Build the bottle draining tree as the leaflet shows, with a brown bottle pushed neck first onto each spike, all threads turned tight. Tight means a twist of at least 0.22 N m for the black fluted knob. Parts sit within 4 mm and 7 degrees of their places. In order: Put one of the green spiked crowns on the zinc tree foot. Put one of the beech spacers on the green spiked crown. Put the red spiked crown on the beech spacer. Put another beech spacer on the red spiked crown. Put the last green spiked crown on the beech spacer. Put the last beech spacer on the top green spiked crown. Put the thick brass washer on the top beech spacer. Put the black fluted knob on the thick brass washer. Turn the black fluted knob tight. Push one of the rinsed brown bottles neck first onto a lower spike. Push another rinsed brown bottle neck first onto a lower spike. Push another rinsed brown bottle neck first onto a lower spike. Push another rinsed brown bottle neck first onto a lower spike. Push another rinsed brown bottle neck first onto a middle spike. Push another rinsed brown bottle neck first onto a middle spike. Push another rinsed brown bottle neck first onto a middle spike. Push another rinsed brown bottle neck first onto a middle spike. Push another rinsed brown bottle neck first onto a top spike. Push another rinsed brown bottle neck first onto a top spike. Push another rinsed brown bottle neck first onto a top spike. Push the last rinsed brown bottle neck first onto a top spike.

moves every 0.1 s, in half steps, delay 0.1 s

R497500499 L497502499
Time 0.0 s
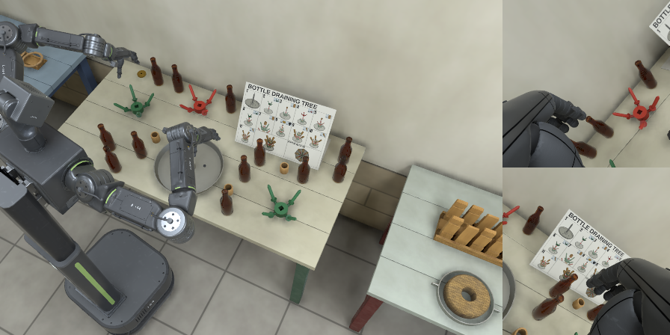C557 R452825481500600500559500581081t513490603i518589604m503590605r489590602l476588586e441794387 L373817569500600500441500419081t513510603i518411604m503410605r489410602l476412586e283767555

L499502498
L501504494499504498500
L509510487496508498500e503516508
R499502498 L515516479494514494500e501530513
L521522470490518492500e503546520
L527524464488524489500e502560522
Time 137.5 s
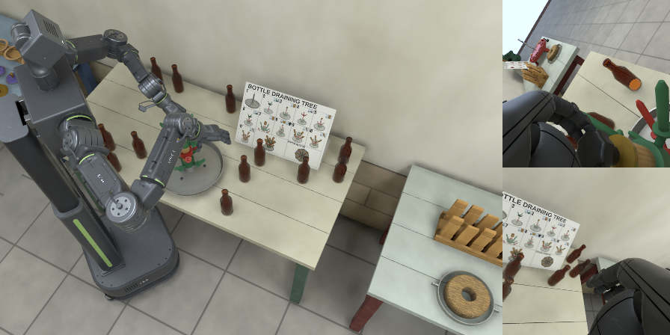C557 R462801465500600500588500547081t513490603i518589604m503590605r489590602l476588586e412771386 L422855528510598515420499560032t513483604i521438605m505440605r492464547l482464543e356811597

L498510501
hold
hold
hold
hold
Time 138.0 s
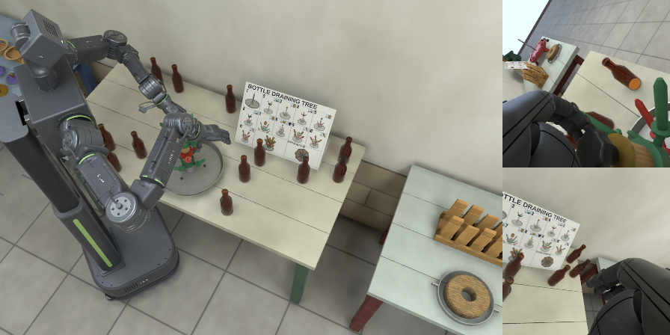C557 R462801465500600500588500547081t513490603i518589604m503590605r489590602l476588586e412771386 L422856528510598514420499560032t513483604i520438605m505440605r492464547l482464543e355812597

L497506499500514500500
L494506499500530500500e503476512
L494508499501560502500
L493508500501586502500
L494506501500604500500
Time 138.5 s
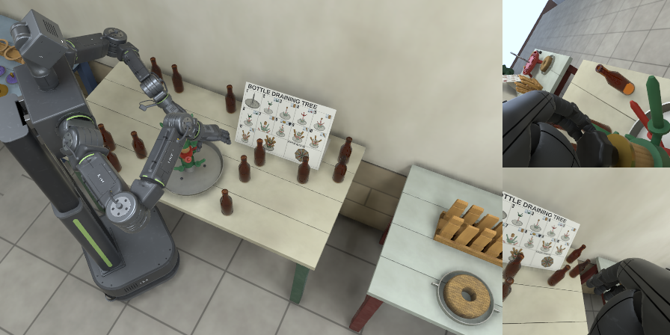C557 R462801466500600500588500547081t513490603i518589604m503590605r489590602l476588586e412771386 L422856528512598513430499571032t512483604i520439605m505440605r492464547l482464543e356809598

L495506503500612500500
L498504504497614499500t506478495
L498506504498614501500
L498506504498616501500
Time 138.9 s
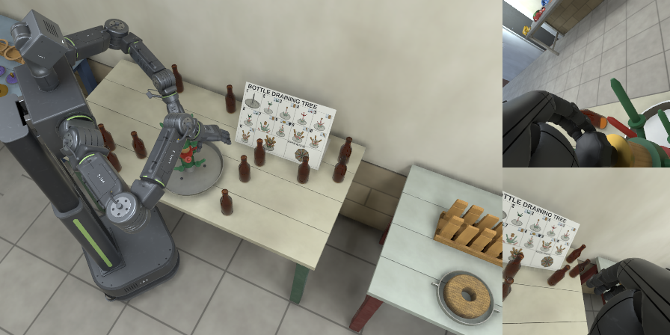C557 R462801465500600500588500547081t513490603i518589604m503590605r489590602l476588586e412771386 L422856528517598505483498599032t511484604i520439605m505440605r492464547l482464543e360801599

L497506502498610501500
L497504502497580502500
L497504502498546501500
hold
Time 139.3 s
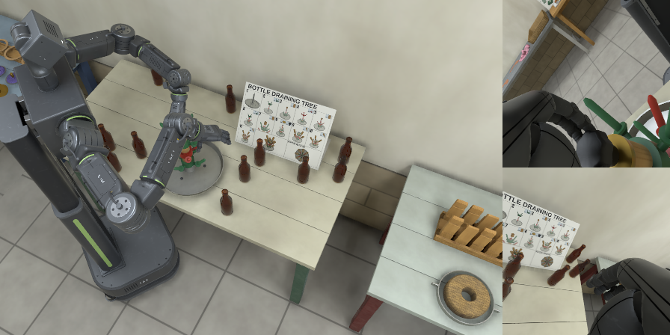C557 R463801465500600500588500547081t513490603i518589604m503590605r489590602l476588586e412771386 L422856528517598494541499591032t513484604i520438605m505440605r492464547l482464543e368802593

L496506500500506500500
hold
hold
L497502502t501489498i499506499m500504499
L497498502500496500500t500499500i500500501m500500501
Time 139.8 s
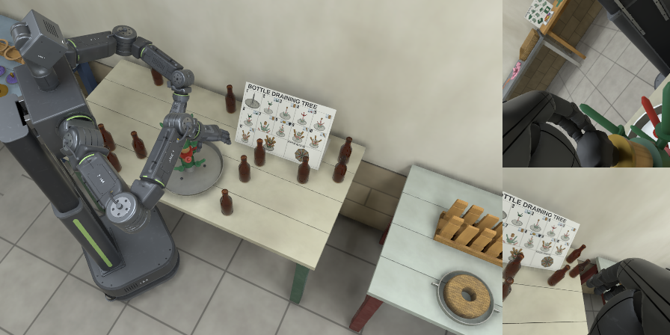C557 R462801465500600500588500547081t513490603i518589604m503590605r489590602l476588586e412771386 L422856527516598492548499587032t513484604i520439605m505440605r492464547l482464543e369802591

L497498502503488505500t500501500i500499500m500499500
L497498499505472511500t500502500i500499500m500498500
L497500499504438518500t500502500i500498499m500498499
L500500500503402520500t501502500i500497500m500498500e471488532
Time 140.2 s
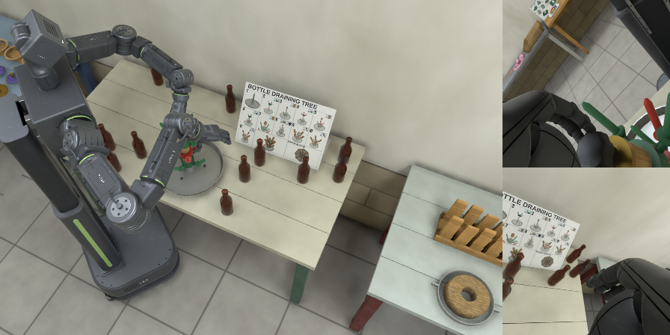C557 R462801465500600500588500547081t513490603i518589604m503590605r489590602l476588586e412771386 L422856528513599495540499592036t513486604i520437606m505438605r492464547l482464543e369801591

L500500500501376521500t500506500i500493500m500494500r500500502l500501503
L498500501497366518500t500505500i500495500m500494500r500501503
L497500499496362512500r500502506l500501503
L496500498494362506500t500501500l501501504
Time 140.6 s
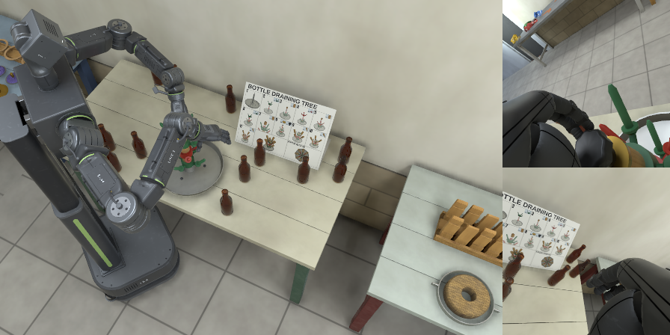C557 R462801466500600500588500547081t513490603i518589604m503590605r489590602l476588586e412771386 L422856528501600503473498596047t513491604i520431605m505432605r492465549l481465545e364799597

L495500496496362500500r500500503l500501503
L497498495495362496500r500500503
L501496497499358494500r500500502l500500501
L502496499499360494500l501501502e525550456
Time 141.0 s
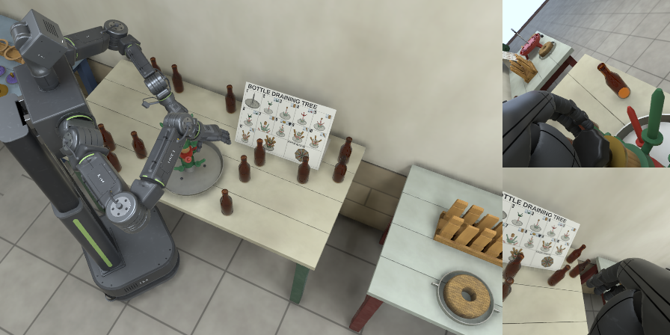C557 R462801466500600500588500547081t513490603i518589604m503590605r489590602l476588586e412771386 L421857528497600501414497550048t513491604i520431605m505431605r492466554l481466548e358802600

L503496498500372496500r500500501e561492455
L501496494500388496500e611394447
L500498496502396496500e641312424
L500500504506388499500e647282380
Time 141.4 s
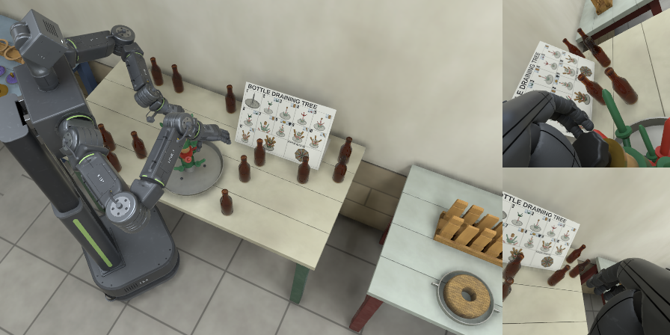C557 R462801466500600500588500547081t513490603i518589604m503590605r489590602l476588586e412771386 L421856526498600498402498482048t513491604i520431605m505431605r492466555l482467550e366804593

L501500513507374500500e625292334
L501496516507364500500m501500500e590336323
L500494514507360500500e559386334
L499494510507358500500e536432357
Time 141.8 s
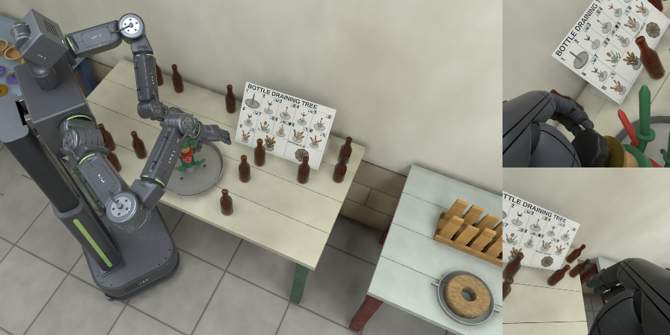C557 R463802465500600500588500547081t513490603i518589604m503590605r489590602l476588586e412771386 L422857527499600498436498423048t513491604i520431605m505430605r492466556l482467550e387772572

L498496504504366500500e523464382
L497496499503402501500
Le506492456
hold
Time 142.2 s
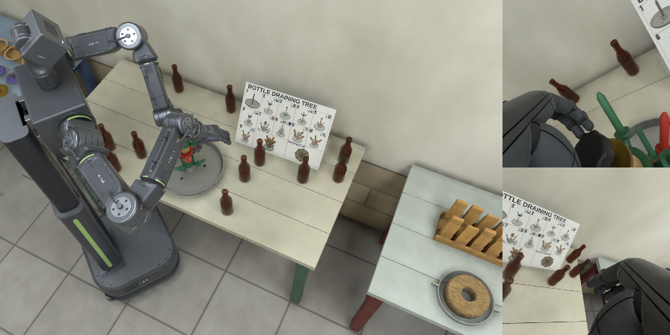C557 R463801465500600500588500547081t513490603i518589604m503590605r489590602l476588586e412771386 L422856528500600499498499400048t513491604i520431605m506430605r492466556l482467550e392763552

hold
hold
hold
L498502501t500494500i500506500m500505500
L498504501500502500500t500489500i500511500m500511500
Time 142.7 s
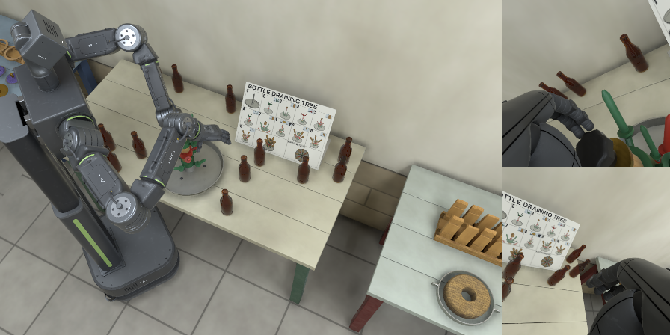C557 R462801465500600500588500547081t513490603i518589604m503590605r489590602l476588586e412771386 L422856527500600500503500400048t513491604i520431605m506430605r492466556l482467550e392763550

L497504502500504500500t500488500i500512500m500512500
L497504502500508500500t500489500i499512500m500512500
L496502500500518500500t500498499i499502499m499501499e499500513
L497502499500534500500t500489497i499504498m499504498r500500498l500499499e498504523
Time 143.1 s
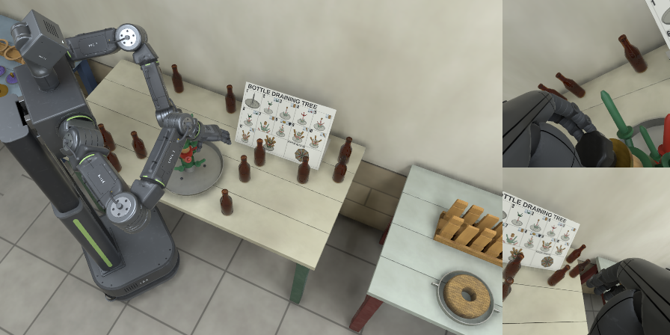C557 R462801465500600500588500547081t513490603i518589604m503590605r489590602l476588586e412771386 L422856528500600500501500400033t513485605i521439606m506438606r492466556l482467550e392763550

L497504499500568500500t501480495i498508498m499507497l500500498e493508549
L497504499500602500500t500479495i499510498m500509497r500500497e487516577
L496502500499624498500t500479495i499512498m500510497l501500498e476524605
L497502499499634498500r500500498l501500498e470518606
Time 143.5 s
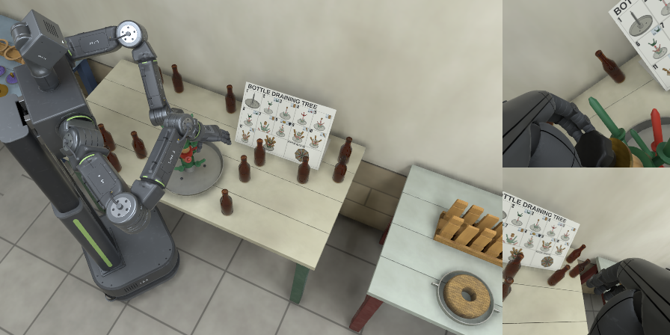C557 R463801465500600500588500547081t513490603i518589604m503590605r489590602l476588586e412771386 L422856528499600500470500405032t514483604i520438605m505439605r492466554l482467548e391764556

L498502501499636498500r500500498e465490591
L497502499499638498500r500500498l500500498e464460570
L497502499499638498500
L496502500500638500500r500500498l500500498e459454559
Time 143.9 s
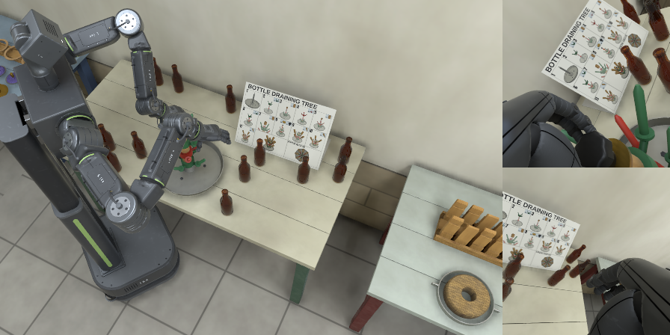C557 R462801466500600500588500547081t513490603i518589604m503590605r489590602l476588586e412771386 L422856528500600500412500452032t513484604i520440605m505439605r492466551l483467546e386764571

L496502500500638500500
L496502500500640500500e464464541
L497500502499640498500r500499498l500499499
L497500502500640500500
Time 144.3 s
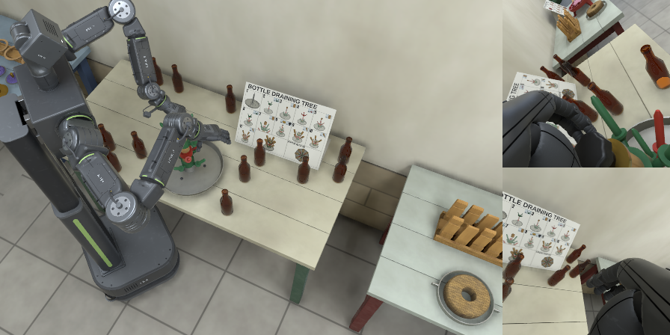C557 R462801466500600500588500547081t513490603i518589604m503590605r489590602l476588586e412771386 L422856527500600500404500528032t512484604i520440605m505439605r492466549l482467545e380757580

L497500502500640500500
L497500502498638501500e508514495
L497500499498638501500r499499499l500499499e513544501
L496500500500638500500e514572508
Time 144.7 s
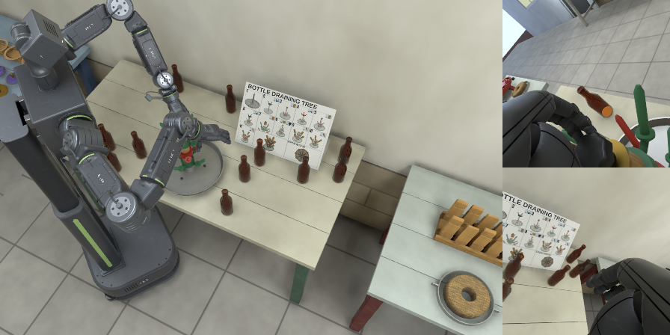C557 R462801466500600500588500547081t513490603i518589604m503590605r489590602l476588586e412771386 L422856527501600500452500588032t512485605i520441605m505440605r492466548l482466544e379756581

L497502502500638500500e517596504
L498502504502630499500t501476494i499507498m500506498r500499499e520608494
L499502506503594501500
hold
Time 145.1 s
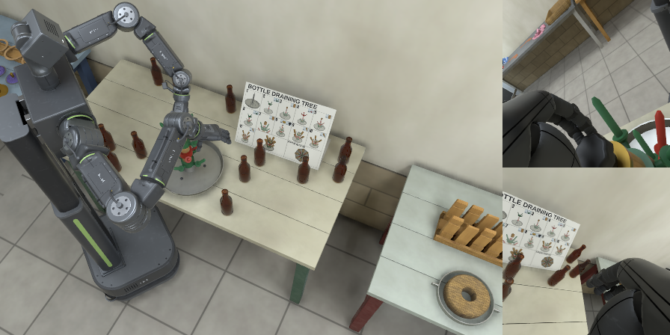C557 R462801466500600500588500547081t513490603i518589604m503590605r489590602l476588586e412771386 L422856527500600499528501596032t513486605i520442605m505441605r491465547l482465543e381769582

hold
L498502501500506500500
Li498510498m500508498
hold
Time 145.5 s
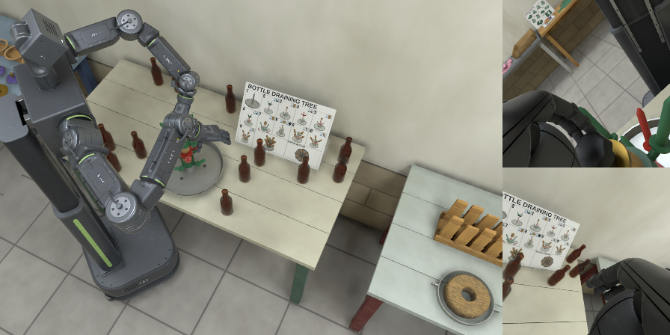C557 R462801465500600500588500547081t513490603i518589604m503590605r489590602l476588586e412771386 L422856528500600500548500588032t513484605i520440605m505439605r492464547l482465543e383774580

hold
Lt500489498i500505499m500505499e498506504
L497500499500496500500t501500500i501500500m500501500
L497500499500488500500t500501500i500499500m500499500
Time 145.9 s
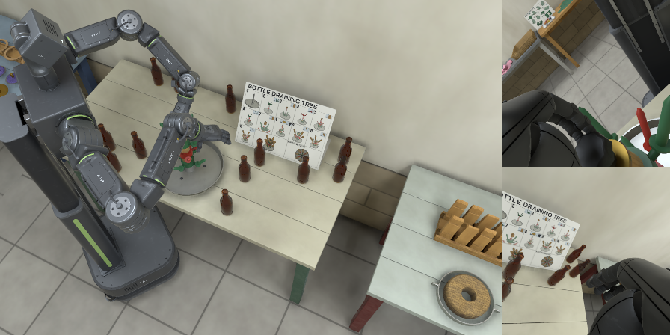C557 R462801465500600500588500547081t513490603i518589604m503590605r489590602l476588586e412771386 L422856528500600500548500588032t513484605i520439605m505439605r492464547l482465543e383775580

L498500501500472500500t500501500i500498500m500498500
L498502501502436499500t500501500i500498500m500497500
L497502502502400499500t500502500i500497500m500497500
L496500500500374500500t500507500i500493500m500493500r500501503l500500502
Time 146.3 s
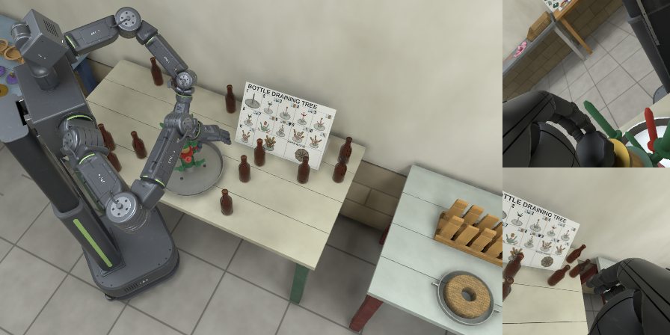C557 R463801465500600500588500547081t513490603i518589604m503590605r489590602l476588586e412771386 L422856527500600501528499596037t513486605i521437606m505437605r492464547l482465543e381774583

L496500500497366499500t500505500l500501503
L496498500497382499500r500502506l500502505
L498498501497404499500r500500504
L498498501499422498500r500500502l500500503
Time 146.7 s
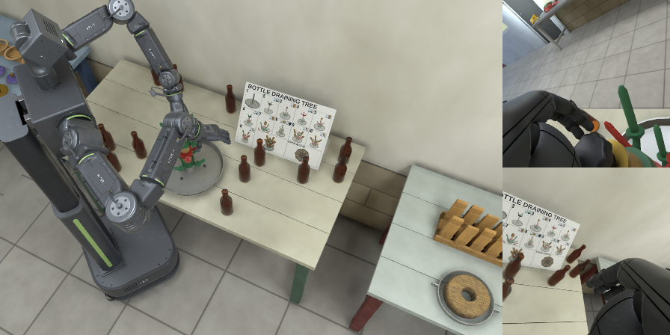C557 R462801466500600500588500547081t513490603i518589604m503590605r489590602l476588586e412771386 L422856527499600500459500591048t513491605i520430606m505430605r492466551l482467547e377762586

L498500501499430498500r500500502l501500501e514448454
L498500501501418497500l501500501e513462457
L498502504502396499500t500499500l500500501e513484468
L497504507503374501500r500500502l500500501e513516487
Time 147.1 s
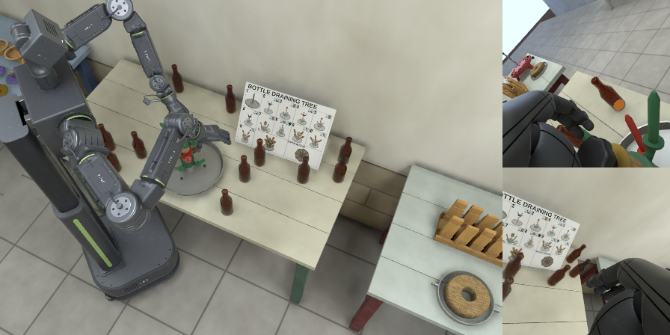C557 R463801465500600500588500547081t513490603i518589604m503590605r489590602l476588586e412771386 L422856527501600498424502565049t513492605i520430606m505430605r492466554l482467549e379753579

L494504506504362502500l500500501e512558511
L492504505502358503500e511604526
L490504506502358503500e517616513
L492504505502358503500e534586467
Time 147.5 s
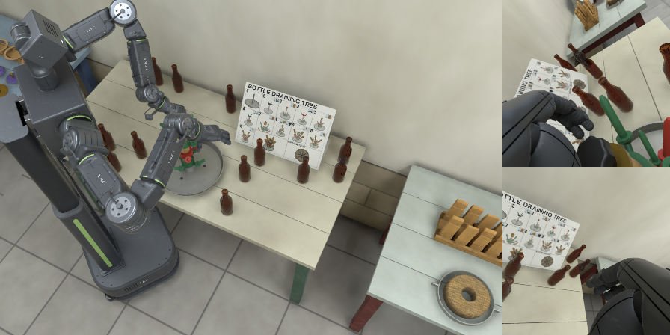C557 R462801465500600500588500547081t513490603i518589604m503590605r489590602l476588586e412771386 L423856527501600499400501493048t513491605i520430606m505430605r492466555l482467550e381760579

L492504503502358503500e547532416
L493502497503358501500e551482378
L497500495502356499500e544460364
L500498496503356498500e533460368
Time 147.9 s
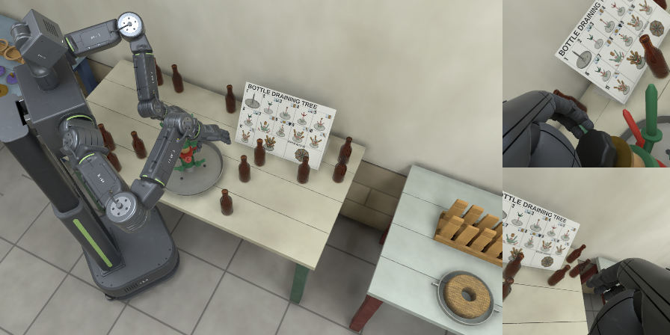C557 R462801465500600500588500547081t513490603i518589604m503590605r489590602l476588586e412771386 L421856528499600500436499423048t513491605i520430606m505430605r492466555l482467550e387768570

L501498497502356499500e522472385
L501498497501384497500e512482414
L501498494501428497500
hold
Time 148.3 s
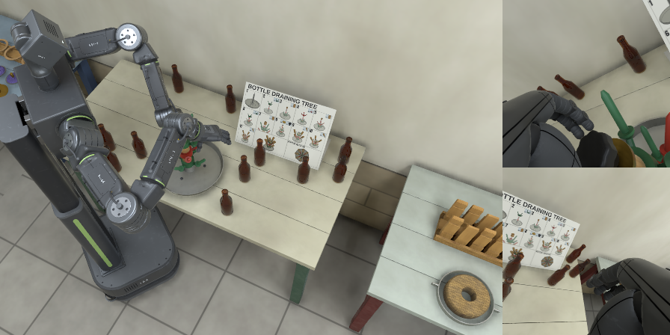C557 R463801465500600500588500547081t513490603i518589604m503590605r489590602l476588586e412771386 L421856528499600500505500400048t513491605i520430606m505430605r492466555l482467550e392763551

hold
hold
hold
Lt500497500i499503500m500503500
L498504501t500492500i499509500m500509500
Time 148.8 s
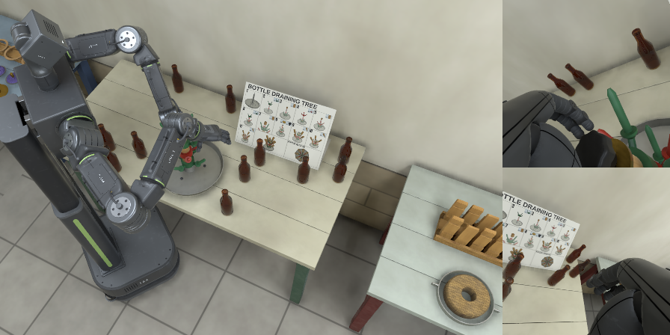C557 R462801465500600500588500547081t513490603i518589604m503590605r489590602l476588586e412771386 L422856528500600500514500401048t513491605i520430606m505430605r492466555l482467550e392763548

L498504501500504500500t500489500i500512500m500512500
L497504502500508500500t500489500i500512500m500512500
L496502500500520500500t500495500i500504500m501504500e499500513
L497502499500536500500t500493498i499504498m500503498r500500499e498502523
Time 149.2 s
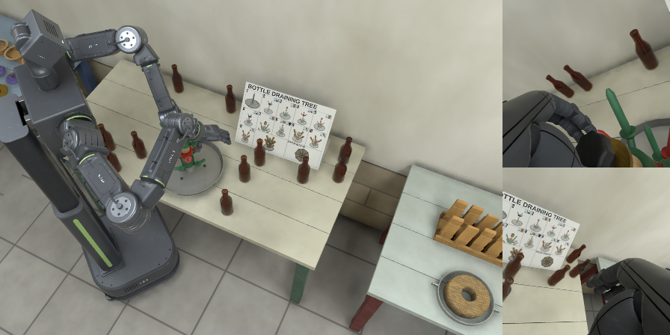C557 R462801465500600500588500547081t513490603i518589604m503590605r489590602l476588586e412771386 L422856528500600501511501401033t513485605i520439606m505439606r492466555l482467550e392763548

L497504499498568501500t500484496i499507498m500506497r500500497l500500498e494504544
L498504501498598501500t501478494i499511497m500509496l501500498e489508568
L497502499497618499500t500479495e481516594
L497500499499628498500t501479494i499512497m500511497r500500498l501500498e473528611
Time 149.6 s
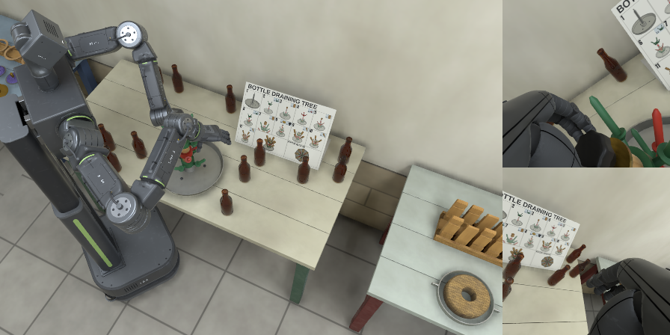C557 R462802465500600500588500547081t513490603i518589604m503590605r489590602l476588586e412771386 L422856528499600500471500404032t513483604i520439605m505439605r492466553l482467548e391764554

L497500499499632498500r500500498
L497500499499634498500r500500498l500500498e459502601
L496500498499634498500e446516614
L496500500499634498500t501478494i498511498m500510497r500500498l500500498e435526619
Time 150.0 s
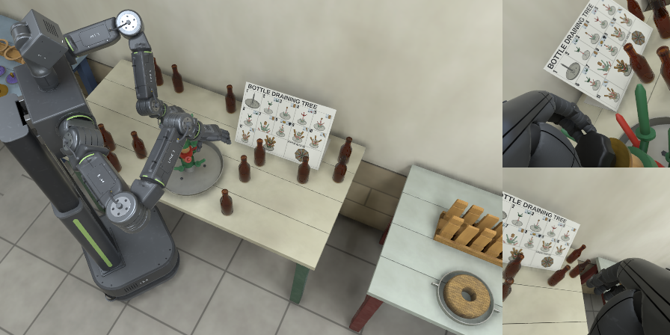C557 R462801466500600500588500547081t513490603i518589604m503590605r489590602l476588586e412771386 L422856528499600500414499449032t513484604i520439605m505439605r492466551l482467546e387766570

L496500500499634498500
L496500500499634498500e443486578
L496500500499634498500r500499498l500499499
L496502500497634499500
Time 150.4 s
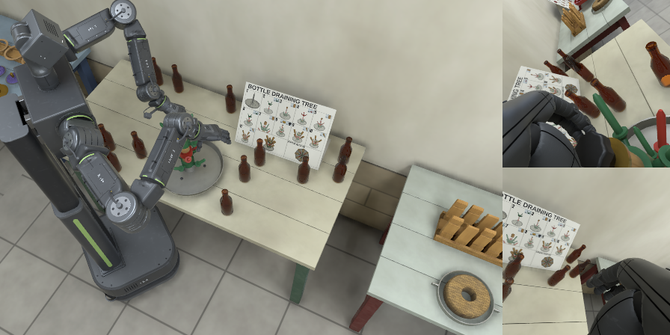C557 R462801466500600500588500547081t513490603i518589604m503590605r489590602l476588586e412771386 L422856528499600501403499522032t512483604i520439605m505439605r492466549l482467545e377768587

L497500499497634499500
L500498500497632499500e532426426
L500498500497632499500t504478495r499499499l500499499e535460431
L498500501500632500500e529504456
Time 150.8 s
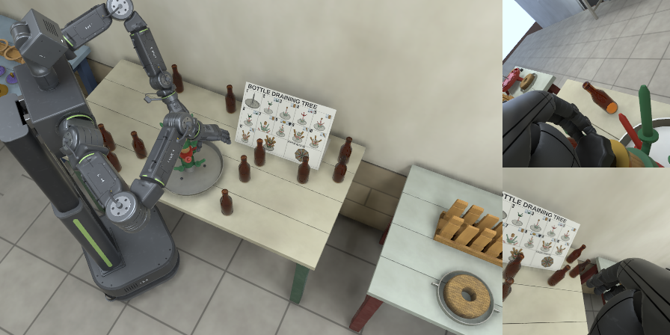C557 R462801466500600500588500547081t513490603i518589604m503590605r489590602l476588586e412771386 L422856527502600499445501583032t513485604i520441605m505441605r492465548l482466544e378757584

L495500503502634503500e526542477
L495500503504634502500t501476494i499508498m500506498e522570491
L495502503504632502500e521590492
L497502502504630500500e524604482
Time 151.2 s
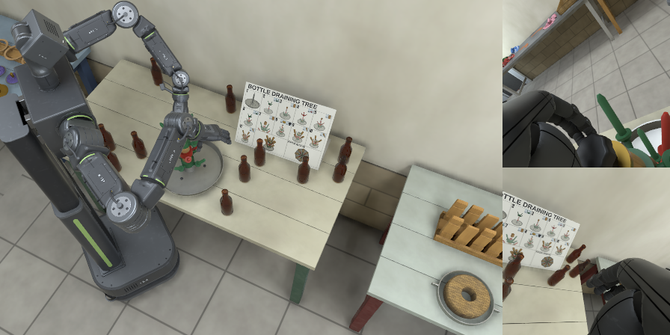C557 R463801466500600500588500547081t513490603i518589604m503590605r489590602l476588586e412771386 L422856527500600498519501598032t514486605i519441605m505441605r491464547l482465543e382761578

L498502504503630498500
L499502503502630499500
Re502498503 L498502501500632500500t500476494r500499500e545506387
L499502498501626502500t500477494i499510498m500509497e544460352
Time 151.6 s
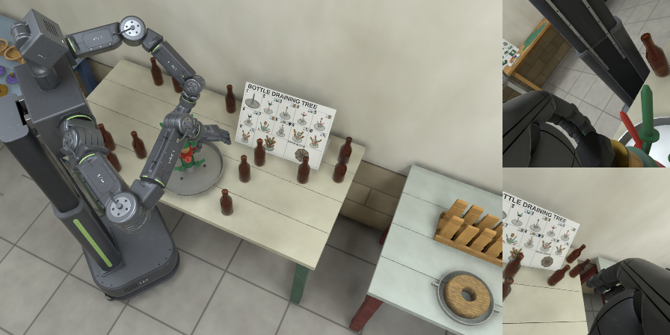C557 R462801465500600500588500547081t513490603i518589604m503590605r489590602l476588586e412771386 L422856528500600499581500559032t514484605i519440605m505440605r491464547l482465543e387775573

L500500500503590501500e531448372
L500500500502550499500
hold
hold
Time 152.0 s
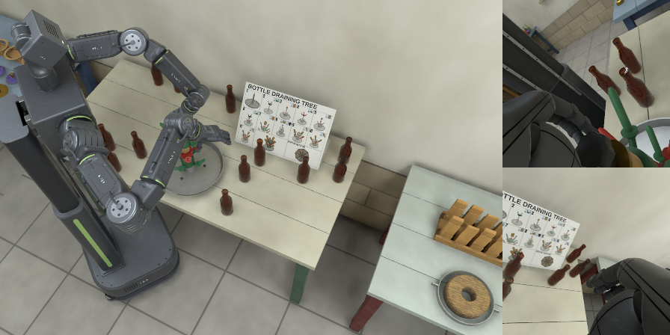C557 R462802465500600500588500547081t513490603i518589604m503590605r489590602l476588586e412771386 L422856528500600500599501515032t514484605i520440606m505440605r491464547l482465543e392770554

hold
hold
L497500499502498499500t500489498i500506499m500505499
L497500499500496500500t500501500i500501500m500501500
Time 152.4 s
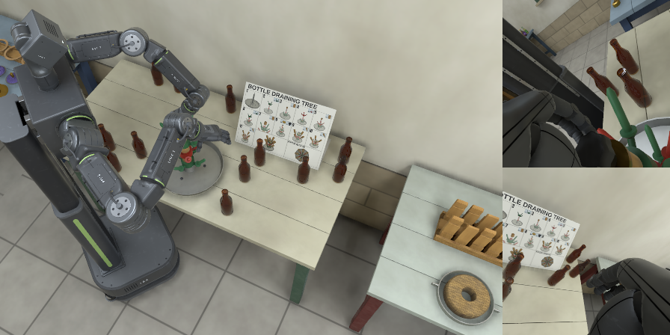C557 R462801465500600500588500547081t513490603i518589604m503590605r489590602l476588586e412771386 L422856528500600500599500514032t513484605i520439606m505440605r491464547l482465543e392769553

L497500499500488500500i500499500m500499500
L498500501500472500500t500501500i499498500m500498500e494508532
L498502501500438500500t500501500i499498500m500498500e485522573
L498502501500404500500t500502500i500497500m500497500e471534612
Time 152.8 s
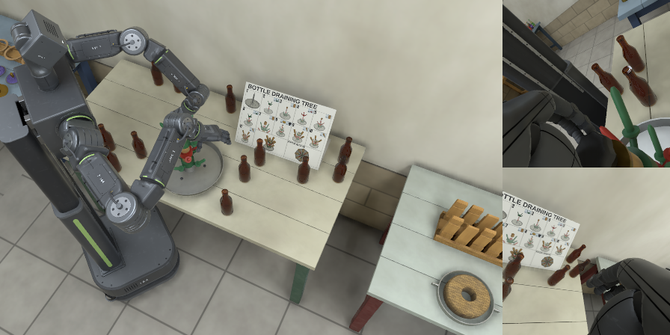C557 R462801465500600500588500547081t513490603i518589604m503590605r489590602l476588586e412771386 L422856527500600500597500523036t513486605i520437606m505438605r491464547l482465543e392769554

L497502502500380500500t500507500i500492500m500493500r500502502l500501502e452538638
Re501498502 L497500502499370498500t500505500i500494500r500501502l501502503e438542645
L497500502499366498500r500502506l501502505e432528632
L498498501499364498500r500500504
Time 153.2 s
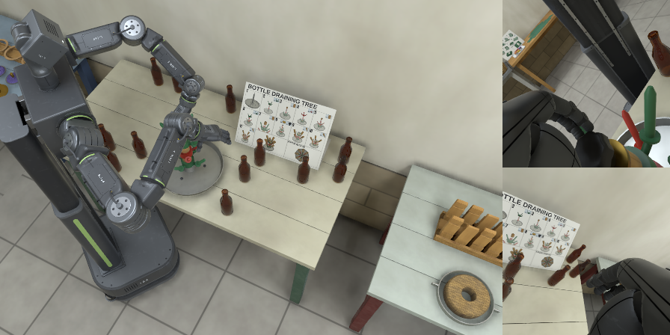C557 R463801466500600500588500547081t513490603i518589604m503590605r489590602l476588586e412771386 L422857528500600501563499577048t513491605i519431606m505431605r491465549l482466545e386775574

L498498501497364499500r500500502
L497498499497364499500t499500500m501500500r500500502l500500501
L496498498496364498500l500500502
L495498496496368498500
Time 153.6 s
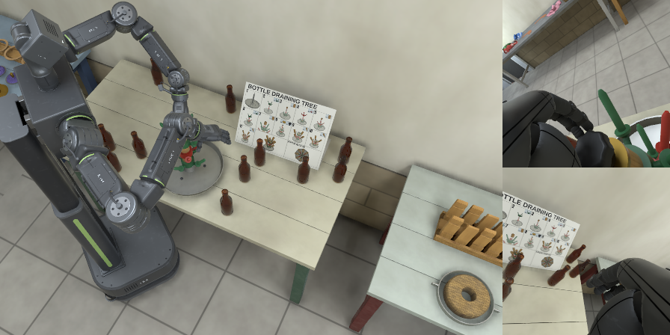C557 R462801466500600500588500547081t513490603i518589604m503590605r489590602l476588586e412771386 L422857528500600502492498600049t513492605i519430606m505431605r492466553l482467548e377772588

L496498498496388498500t500499500r500500502
L498498504497410499500e519418436
L500500507499426498500e511452458
L499502510502434499500
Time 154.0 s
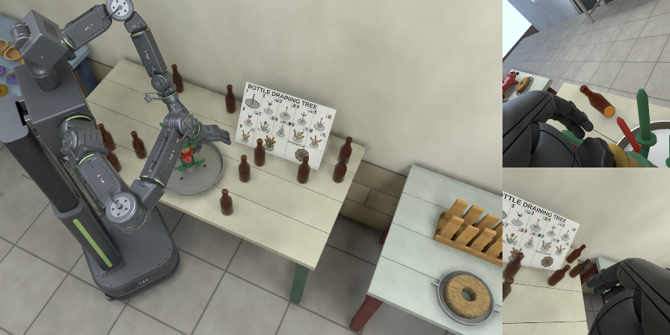C557 R462801465500600500588500547081t513490603i518589604m503590605r489590602l476588586e412771386 L422856526500600499435501576048t512491605i519430606m506431605r492466555l482467550e379755581

L496504509503424501500e510488478
L498502504503402501500e509510492
L496502500503382501500e508548514
L494504501503370501500e510590527
